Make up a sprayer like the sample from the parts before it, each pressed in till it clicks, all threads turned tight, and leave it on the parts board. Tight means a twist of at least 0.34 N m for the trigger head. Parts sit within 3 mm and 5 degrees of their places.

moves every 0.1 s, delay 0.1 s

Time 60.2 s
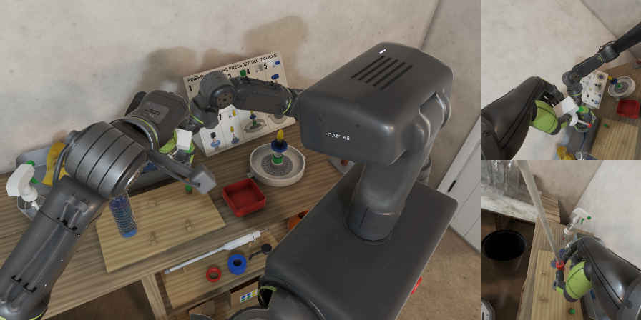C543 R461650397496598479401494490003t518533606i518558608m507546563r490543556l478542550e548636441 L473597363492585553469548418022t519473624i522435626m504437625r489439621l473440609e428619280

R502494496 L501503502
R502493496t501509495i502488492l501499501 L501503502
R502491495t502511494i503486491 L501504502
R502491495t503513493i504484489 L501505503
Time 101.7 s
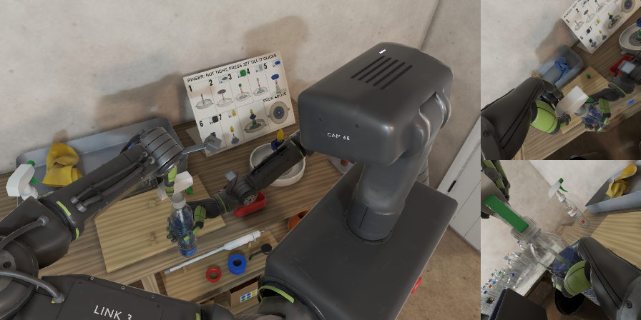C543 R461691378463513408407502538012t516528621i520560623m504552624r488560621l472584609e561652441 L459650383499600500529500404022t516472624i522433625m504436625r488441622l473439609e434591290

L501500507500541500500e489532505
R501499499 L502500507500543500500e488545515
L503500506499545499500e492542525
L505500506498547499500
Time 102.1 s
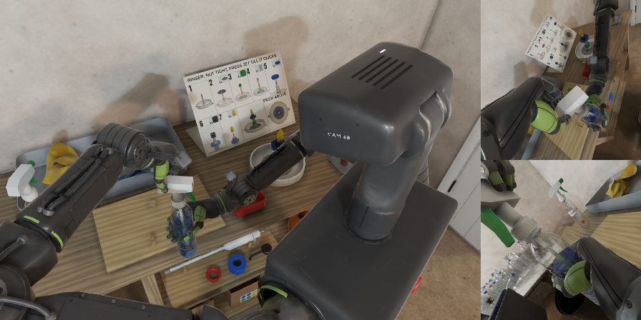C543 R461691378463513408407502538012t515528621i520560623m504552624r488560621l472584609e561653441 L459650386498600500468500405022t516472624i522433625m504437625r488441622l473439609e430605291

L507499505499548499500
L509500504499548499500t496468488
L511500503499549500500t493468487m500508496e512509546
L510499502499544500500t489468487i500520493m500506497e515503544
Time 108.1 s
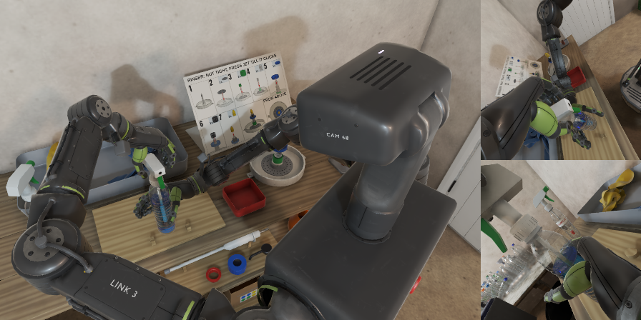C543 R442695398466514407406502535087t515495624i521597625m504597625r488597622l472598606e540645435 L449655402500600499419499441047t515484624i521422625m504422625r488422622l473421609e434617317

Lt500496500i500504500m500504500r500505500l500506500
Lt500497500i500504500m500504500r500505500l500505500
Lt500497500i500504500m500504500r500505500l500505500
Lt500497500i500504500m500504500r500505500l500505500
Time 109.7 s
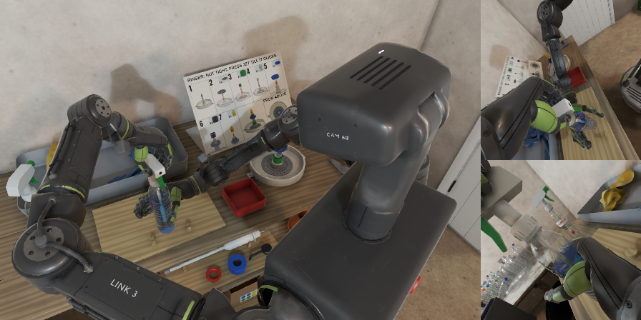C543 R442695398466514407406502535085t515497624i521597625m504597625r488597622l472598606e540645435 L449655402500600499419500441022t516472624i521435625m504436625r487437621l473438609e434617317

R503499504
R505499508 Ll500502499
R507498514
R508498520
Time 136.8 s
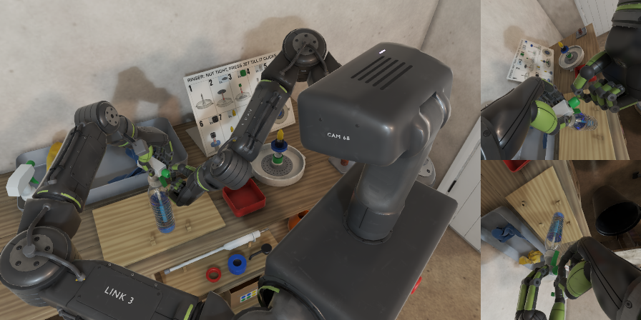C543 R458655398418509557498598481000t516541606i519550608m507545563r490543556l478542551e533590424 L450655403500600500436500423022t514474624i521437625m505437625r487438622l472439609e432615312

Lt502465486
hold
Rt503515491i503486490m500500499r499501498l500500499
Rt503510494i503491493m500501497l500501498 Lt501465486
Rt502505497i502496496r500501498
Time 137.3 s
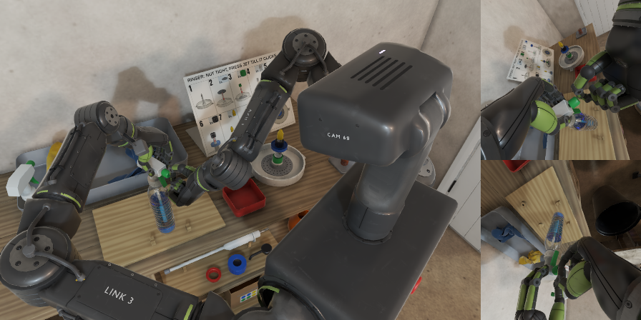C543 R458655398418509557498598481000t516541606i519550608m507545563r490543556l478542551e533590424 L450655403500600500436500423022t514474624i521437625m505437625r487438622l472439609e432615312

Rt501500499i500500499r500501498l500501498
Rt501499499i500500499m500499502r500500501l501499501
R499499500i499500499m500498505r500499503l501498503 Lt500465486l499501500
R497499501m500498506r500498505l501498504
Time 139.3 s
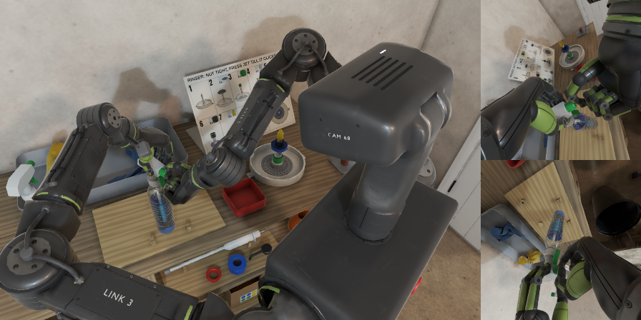C543 R455656399418510556499598480000t517540604i520550606m507545563r490543556l478542551e533590424 L451655403498600501437500422022t509475624i520438625m504437625r487437622l470437610e432615311

hold
R495499506 L509499497
R497499505 L507499498
R499499504 L504499499
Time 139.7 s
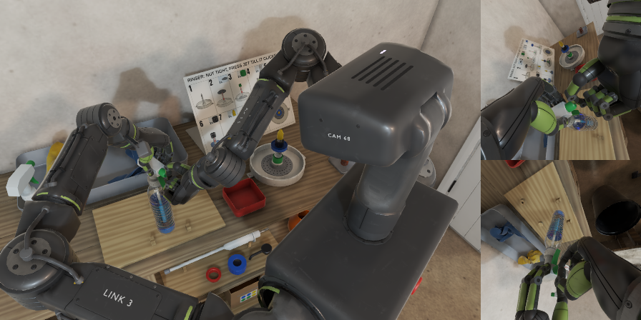C543 R455656399418510557499598480000t517540605i520550606m507545563r490543556l478542551e533590424 L451655403498600501437499422022t509475624i520438625m504437625r487437622l470437610e432615311

R501499502i503485490 L502499500
R502499501t504518489 L501499500
R502499499i503485489 L500499500t506464486i500517494l501501499
R502499499t503512493i502491492m500500501r500499501l501499501 L500500500
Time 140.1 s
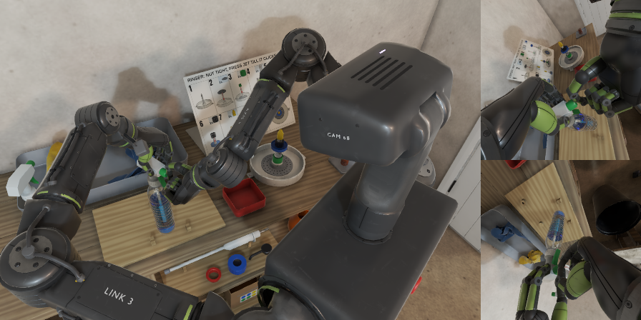C543 R456655399418510557498598480000t517541606i520550607m507545563r490543556l478542551e533590424 L450655403499600500436499423022t513475624i520437625m505437625r488438622l471440610e432615312

Rt501499498i499506498m500500502r499500503l500500503
Rt500485501i498516500m500499509r500498508l501498507 L501499500t503465486i499519493
Rt499482502i497519501r500499505l500499504
Rt500485503i498516502m499499507
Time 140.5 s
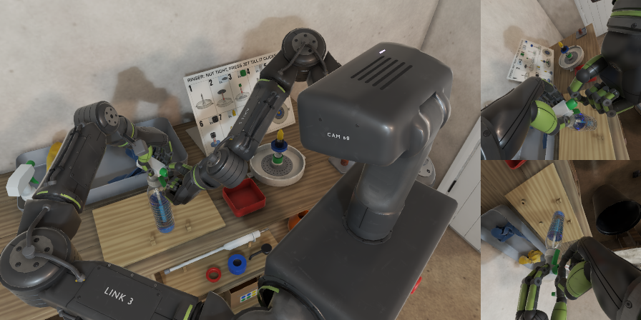C543 R456655399418510557498598480000t517538605i519556606m507544566r490542560l478541554e533590424 L450655403500600500436500423022t513474624i521437625m505437625r488438622l472440609e432615312

Rt500492501m499500504r500500502l500500502
Rt501497499l500500502 Lt502465486
Rt500498499m500500501
Rr500499501l500499501
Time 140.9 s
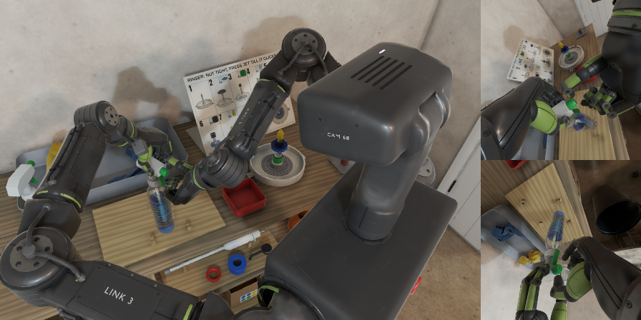C543 R456655399418510557498598480020t517522607i517572608m506544574r490541564l478540558e533590424 L450655403500600500436500423022t513474624i520437625m505437625r488438622l472440609e432615312

Rr500499501l501499501
Lt501465486
Rr500500501
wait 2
Lt501465486m500509496l499500500
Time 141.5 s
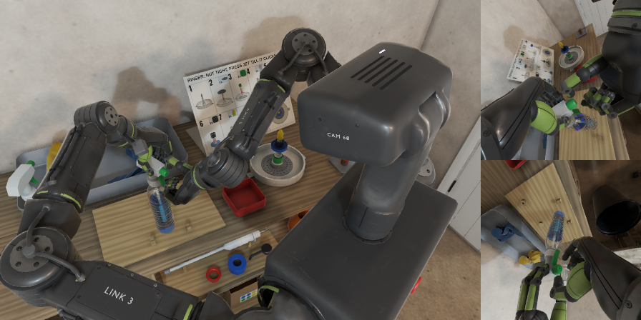C543 R456655399418510557498598480021t517522606i517572608m506544574r490540566l479539560e533590424 L450655403500600500436500423022t512474624i520437625m505437625r488438622l471439609e432615312

hold
L501500500
hold
L502499500
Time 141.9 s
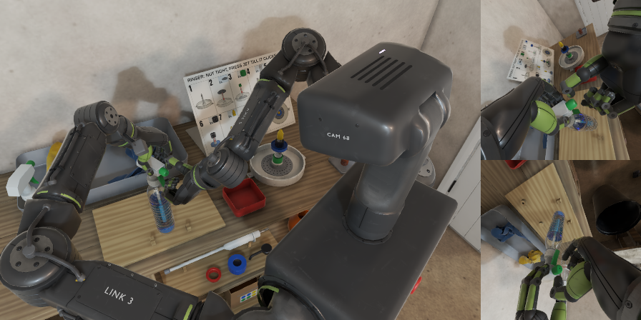C543 R456655399418510557498598480021t517522606i517572608m506544574r490540566l479539560e533590424 L450655403500600500436500423022t512474624i520437625m504437625r487438622l470439609e432615312

Lt500465487l501501500
hold
L501499500
R499500500
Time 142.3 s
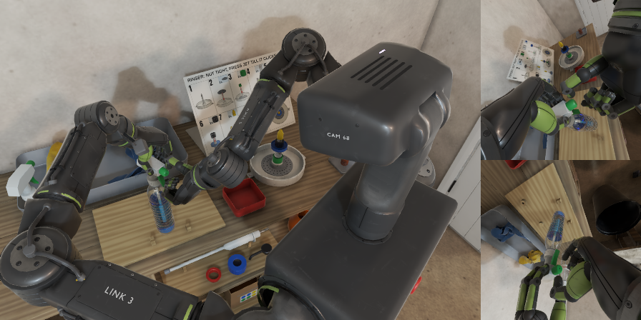C543 R456655399418510557498598480021t517522606i517572608m506544574r490540566l479539560e533590424 L450655403500600500436500423022t511474624i520437625m504437625r487438622l471438609e432615312

R496501501
R493501504
R492500506t500501500i500499500
R493500505t500502499i500498499r500500499
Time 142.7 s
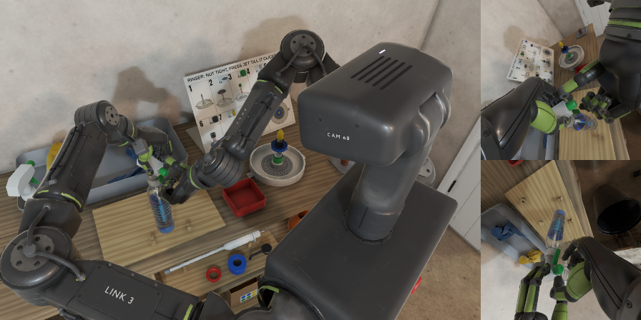C543 R454656400418510557498598480021t517522606i517572608m506544574r490540566l479539560e532591424 L450655403500600500436499423022t511474624i520437625m504437625r487438622l471438609e432615312

R496499504t500501500i500499500r500499500
R498499501t500501500r500499500
Rr500500501 Lt500465486
hold
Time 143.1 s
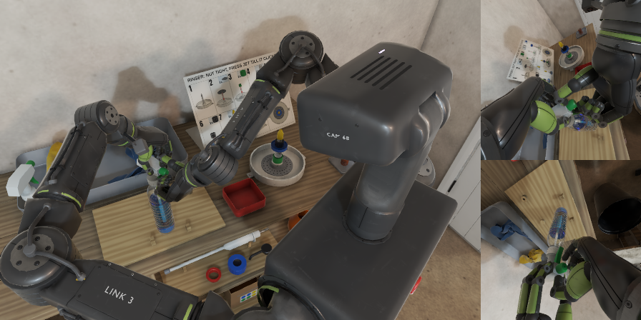C543 R451656401418510557498598480019t517523606i517571608m506544574r490540566l479539560e532592424 L450655403500600500436499423022t511474624i520437625m504437625r487438622l471438609e432615312

Rt500503500i500497500
Rt501505500i501495500
hold
Ri501495500
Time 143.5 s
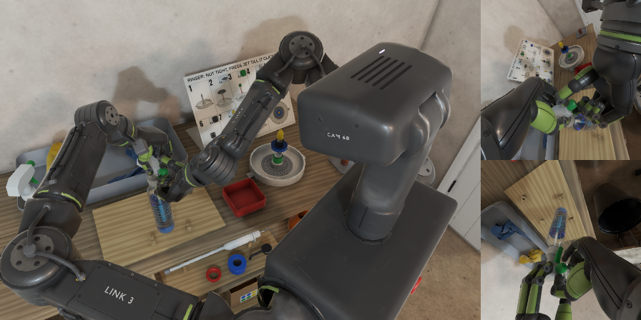C543 R451656401418510557498598480014t517527606i517567608m506544574r490540567l479539560e532592424 L450655403500600500436499423022t510474624i520437625m504437625r487438622l471438609e432615312

Rt500497500i500495500
Ri500495500
Ri500495500
Ri501495500
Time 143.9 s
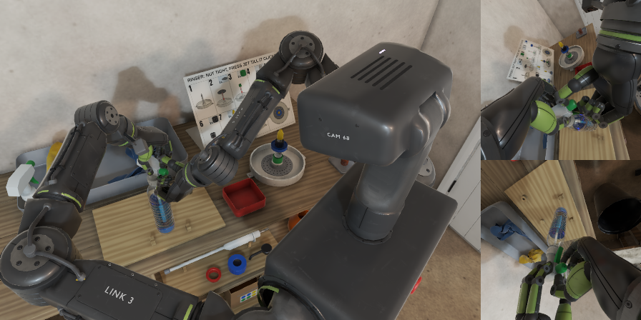C543 R451656401418510557498598480013t517525606i518562608m506543574r490540567l479539560e532592424 L450655403500600500436499423022t510474624i520437625m504437625r487438622l471438609e432615312

Ri501495500
Rt500501500i500499500r500500499
Rt500505498i500496497m500500499r500500498l500500499 Lt499465486l499501500
Rt501510497i502492495m500500497r500500497l500500497
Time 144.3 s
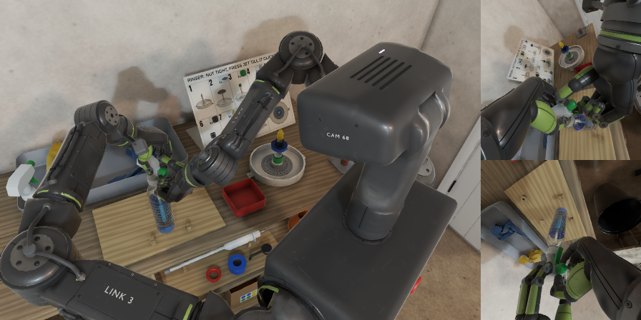C543 R451656401418510557498598480011t517525606i518559608m506543574r490540566l479539560e532592424 L450655403500600500436499423022t510474624i520437625m504437625r487437622l471438609e432615312

Rt501513495i503488492r500500497l501500497
Rm500500497r500500497
Rt500513495i501485492m500500497r500500497l501501498
R502500501m500500497r500500497l500500498
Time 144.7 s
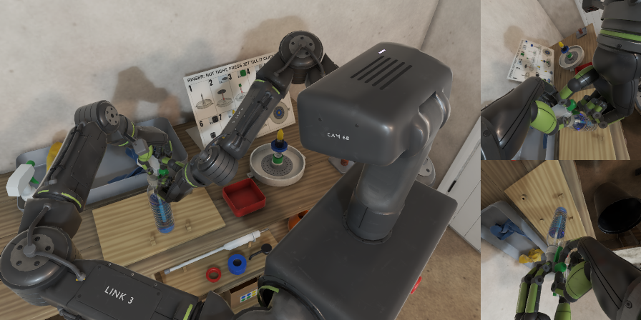C543 R451656401418509557498598480006t518530606i523559608m506544570r490540563l479539556e532592424 L450655403500600500437500423022t509474624i520437625m504437625r487437622l470438610e432615312

R503500500t501511494i499484491m500500497r500500497l500500498
R503500499m500500497r500500497l500500498
R504500498
R504500498m500500497r500501498l500501498
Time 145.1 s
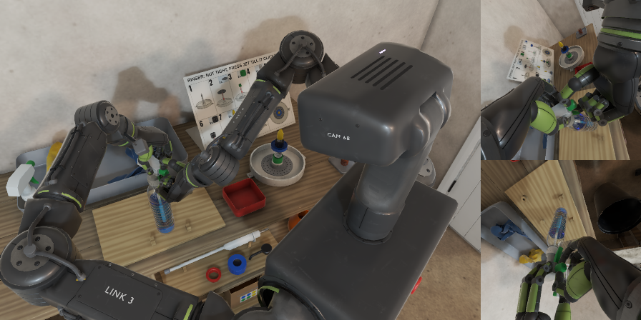C543 R452656401418509557498598481005t517531607i520559609m506544566r490540559l479540554e532591424 L450655403500600500436500423022t509474624i520437625m504437625r487437622l470437610e432615312

R504500498
hold
Rt502511493i502484489m500501498r499501499l500501499
hold
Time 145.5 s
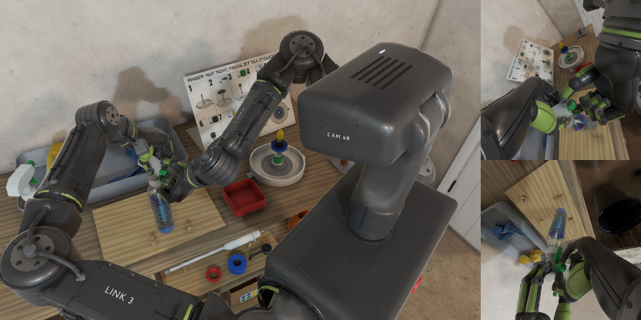C543 R452656401418509557498598481005t517531607i520559609m506544564r490541558l479540552e532591424 L451655403500600500436499423022t509474624i520437625m504437625r487437622l470437610e432615312

hold
R501500500t502514491i504482488r500501499l500501499
R499500501t501512493i503485491 Lt499473491i500515495m500507497r501504499
R499500501t500504498i501495498l501500500 Lt499491498i500505499m500502499r500501500l500501500
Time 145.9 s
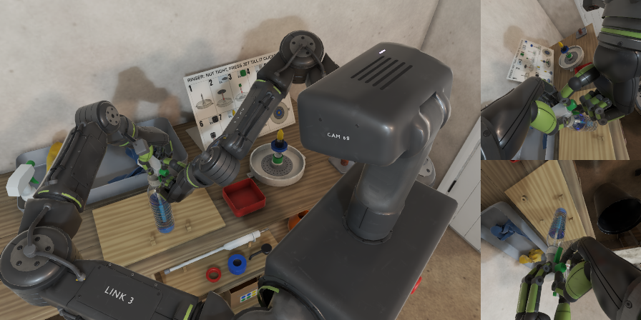C543 R452656401418509557498598481006t518531607i518559609m506545563r490542557l478542551e532591424 L450655403500600500436499423022t509474624i520437625m504437625r487437622l470437610e432615312

Rt500499500i500501500r500499501l500499501 Lt500501500i500499500m500499500r500499500l500499500
Rt500496501i499503500 Lt500503500i500497500m500497500r500497500l500497500
Rt500494501i499505499 Lt500504500i500495500m500495500r500495500
Rt498488500i497516498m500499505r500499504l500500502 Lt503514500i500483500m500484500r500486499l501480499
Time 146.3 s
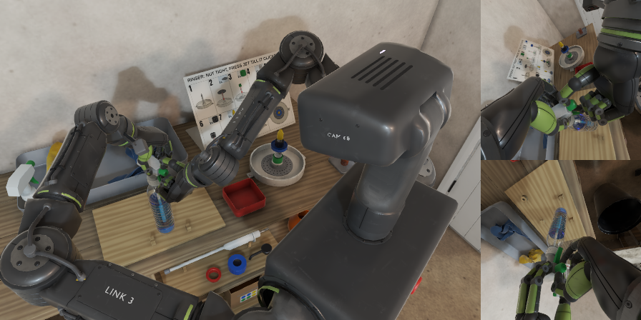C543 R452656401418510557498598480009t518528608i518561609m506545563r490541557l478541552e532592424 L450655403500600500436500423028t510477624i520435625m504434625r487435622l470435610e432615312

Rt497488499i498512498m500498507l500500503 Lt504512500i501485500l501485500
Rt499495498i499507499m500499509l501499503 Lt504507500i501490500m500490500r500490499l501487499
Rt500501499m500500506r500501504 Lt503501500r500495500l502495499
Rm500501504r500500504l501498504 Lt502499500
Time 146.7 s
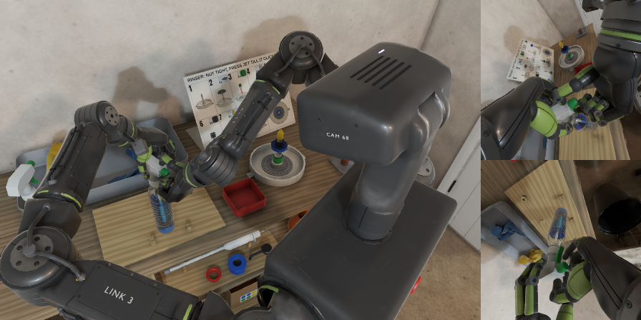C543 R452656401418510557498598480025t516518607i516574608m506543571r490540561l478540555e532592424 L450655403500600500436500423053t513488624i521420626m504420626r487421621l471419609e432615312

Rt500502500m500501502r500500504 Ll501499500
R504499498 L501495500
R509499495m500500501l500500502 L501491500
R516498493r500500501 L502484500
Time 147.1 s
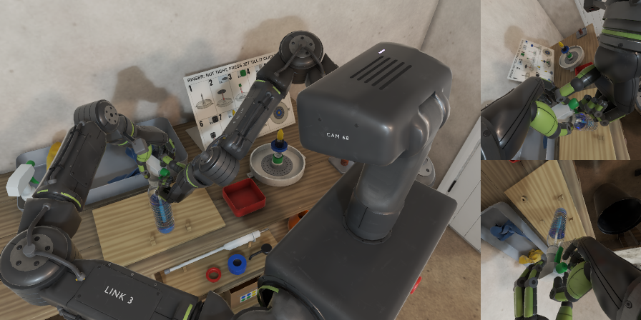C543 R453656401418510557498598480023t516520607i516573608m506544573r490540565l479539558e532592424 L450654403500600500436500423053t515487624i521420626m504420626r487420622l472417609e432615312

R522498493 L502477498e502489502
R528497499 L499469492e501485497
R532495508 L496464486e500484491
R533494516 L494463481e500484488
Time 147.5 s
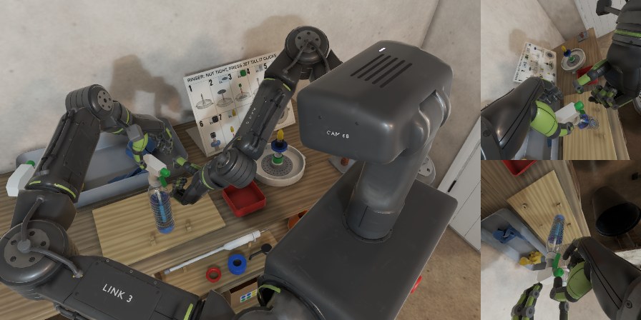C543 R462656400418509557498598480023t516521607i516573608m506544574r490540566l479539560e535590426 L449644401500600500436500423053t515487624i521420626m504420626r487419622l472417609e432611312

R532493521 L493463480e500485488
R529492523 L493467482e500488490
R525493522 L494473485e501489492
R518495517 L497482489
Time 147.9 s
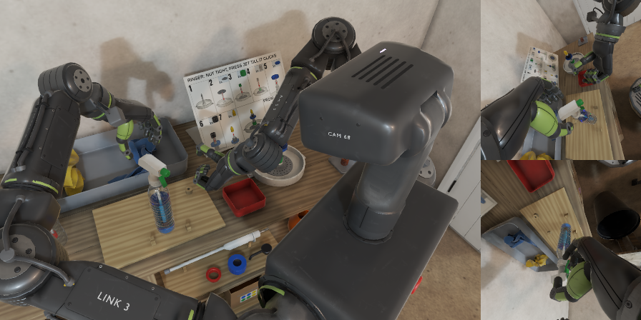C543 R475653409418509557498598480023t516521607i516573608m506544574r490540566l479539560e550588433 L446629394499600500436500423053t515487624i521420626m504420626r487419622l472417609e432604306

R511496511 L498488493
hold
L500498498
R500499499
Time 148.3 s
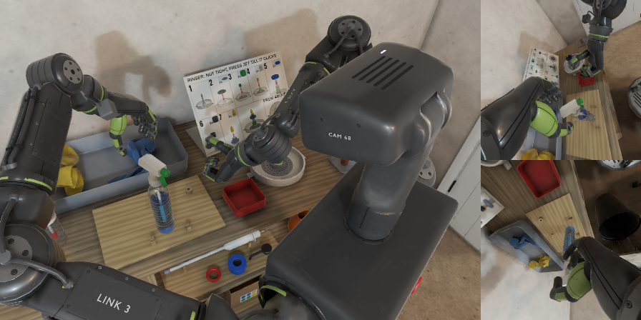C543 R479652413418510557498598480023t516521607i516573608m506544574r490540566l479539560e559588437 L445625391499600500436499423053t515487624i521420626m504420626r487419622l472417609e433602304

hold
hold
hold
hold
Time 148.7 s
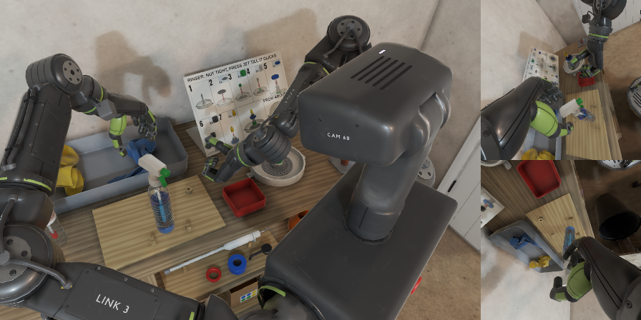C543 R479652413418510557498598480023t516521607i516573608m506544574r490540566l479539560e559588437 L445625391500600500436499423053t515487624i521420626m504420626r487419622l472417609e433602304

hold
hold
hold
hold
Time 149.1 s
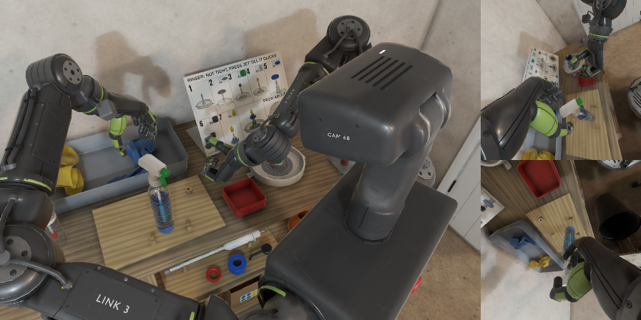C543 R479652413418510557498598480023t516521607i516573608m506544574r490540566l479539560e559588437 L445625391499600500436499423053t515487624i521420626m504420626r487419622l472417609e433602304

done
